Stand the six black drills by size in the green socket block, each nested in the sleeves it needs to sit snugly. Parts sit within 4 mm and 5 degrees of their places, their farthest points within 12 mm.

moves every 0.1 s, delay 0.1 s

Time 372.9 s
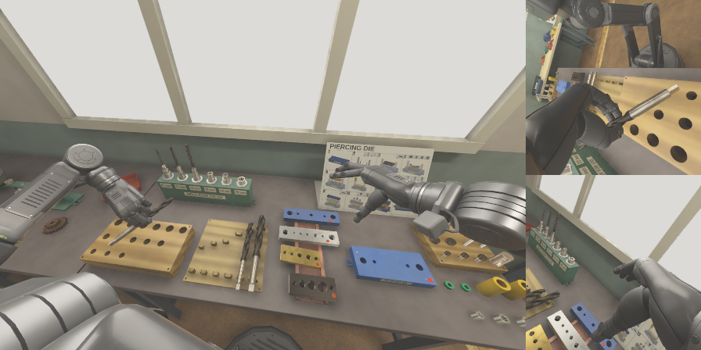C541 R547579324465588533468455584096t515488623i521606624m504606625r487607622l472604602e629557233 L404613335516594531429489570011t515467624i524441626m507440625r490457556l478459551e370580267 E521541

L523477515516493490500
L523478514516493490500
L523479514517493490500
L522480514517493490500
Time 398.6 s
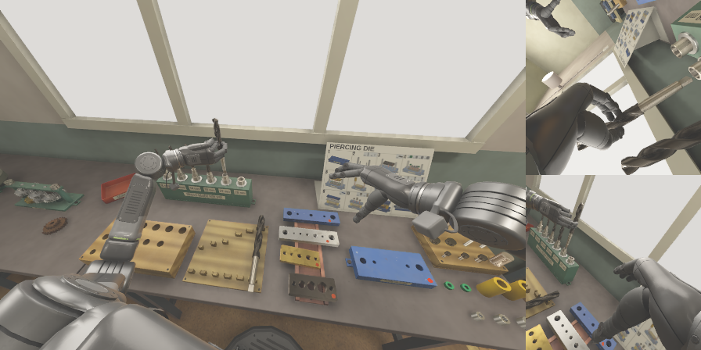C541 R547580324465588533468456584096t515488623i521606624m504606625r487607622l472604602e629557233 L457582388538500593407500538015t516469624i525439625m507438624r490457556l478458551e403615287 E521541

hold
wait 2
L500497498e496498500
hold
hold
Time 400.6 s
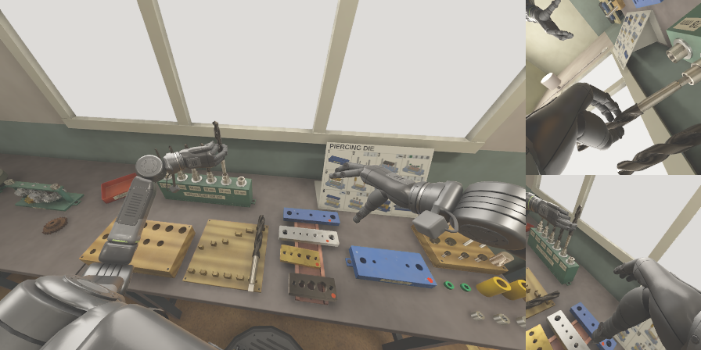C541 R547579324465588533468455584096t515488623i521606624m504606625r487607622l472604602e629557234 L457585387538501593407500538015t516468624i524439625m506439625r490457556l478458551e403616285 E521541

L500503499
hold
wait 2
L500504500
L500505500
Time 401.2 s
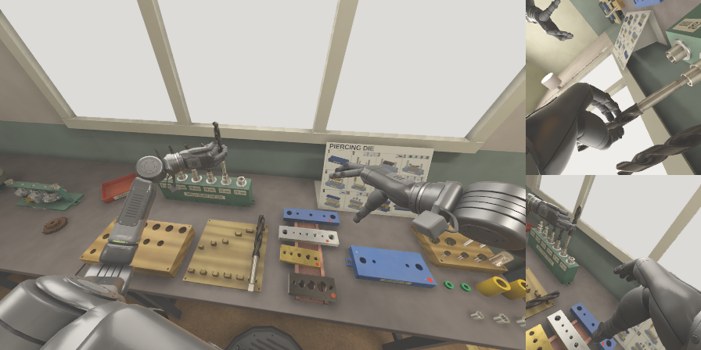C541 R547579324465588533468455584096t515488623i521606624m504606625r487607622l472604602e629557234 L456585387537500593407500537014t515468624i524439625m506439625r490457556l478458551e403616285 E521541

L501505500
hold
hold
hold
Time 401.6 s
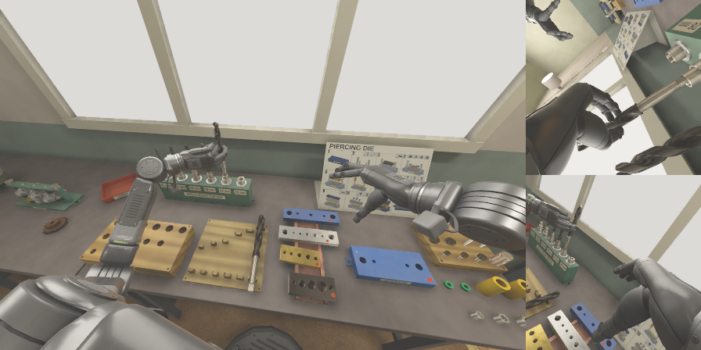C541 R547579324465588533468455584096t515488623i521606624m504606625r487607622l472604602e629557234 L457586387537500593407500537014t515468624i524439625m506439625r490457556l478458551e403617285 E521541

L500501501
L500499501
hold
L500499500
hold
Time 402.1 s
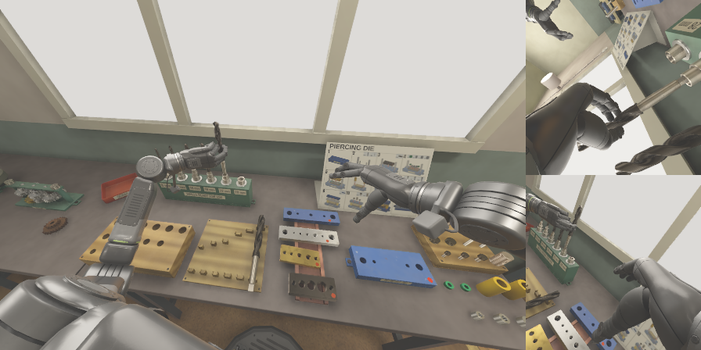C541 R547579324465588533468455584096t515488623i521606624m504606625r487607622l472604602e629557234 L457585387538501593407500538014t516468624i524439625m506439625r490457556l478458551e403616285 E521541

hold
L500499498
L500498497
L500498497
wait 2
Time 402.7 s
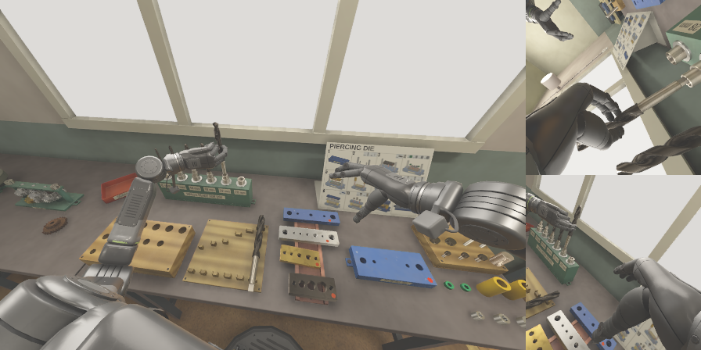C541 R547579324465588533468455584096t515488623i521606624m504606625r487607622l472604602e629557233 L457585386538501593407500538014t516468624i524439625m506439625r490457556l478458551e403616285 E521541

hold
Lt502484494i498509497m500507497
L501499499500499500500t499500500i500501500m500501500
Lt500501500i500499500m500499500
Lt500501500i500498500m500498500
Lt500501500i500497500m500497500
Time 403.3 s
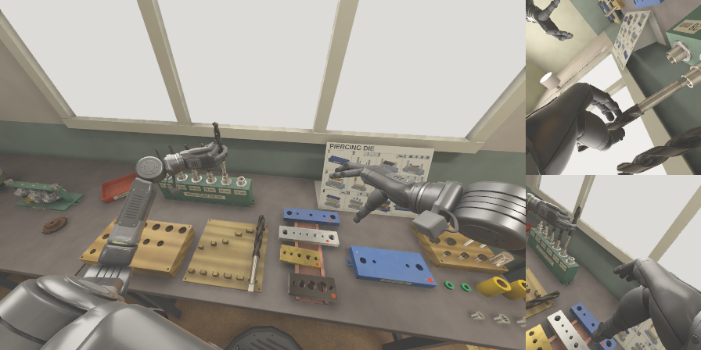C541 R547579324465588533468455584096t515488623i521606624m504606625r487607622l472604602e629557234 L457585386537501593407500537019t516471624i525437626m506437625r490457556l478458551e403616285 E521541

Lt500501500i500497500m500497500
Lt500508500i500492500m500492500r500502504l500501503
Lt499509500i500491500m500491500r500501504
Li499493500r500502507l501502506
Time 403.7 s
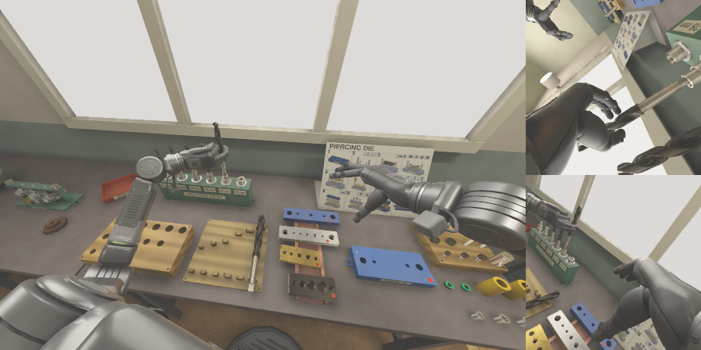C541 R547579324465588533468455584096t515488623i521606624m504606625r487607622l472604602e629557234 L457585386537501593407500537032t516477624i525430626m507430625r490458558l478459553e403616285 E521541

Ll501501504
Lt500501500r500500504l500500503
Lr500500502l500500502
Lr500500502
L500500500
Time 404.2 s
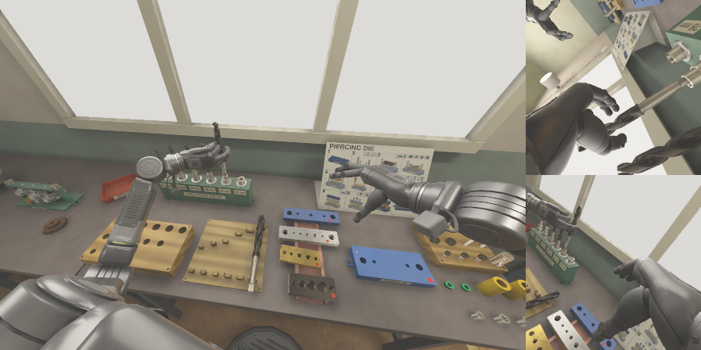C541 R547579324465588533468455584096t515488623i521606624m504606625r487607622l472604602e629557234 L457585386537501593407500537039t515480624i524427626m507426625r490459564l478460558e403616285 E521541

Lr500500502l501500501
hold
hold
L498499493500499500500l500501501
L496497486r500501500
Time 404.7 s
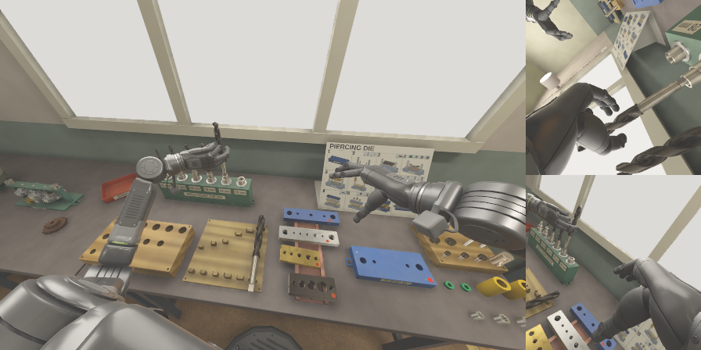C541 R547579324465588533468455584096t515488623i521606624m504606625r487607622l472604602e629557234 L457585386537501593407500537039t515480624i524427626m507426625r490459566l479460559e403617284 E521541

L492492476499499499500
L490485471497498498500
L492477477492496495500
L497472488488494492500
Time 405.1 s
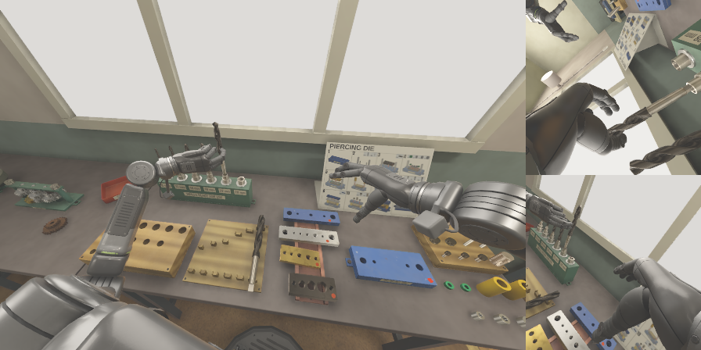C541 R547579324465588533468455584096t515488623i521606624m504606625r487607622l472604602e629557234 L453582377534503594406503534039t515480624i524427626m507426625r490460566l478461560e398616277 E521541

L500471495486493490500
L501473497485492489500
L501474498484492489500
L501475498484492489500
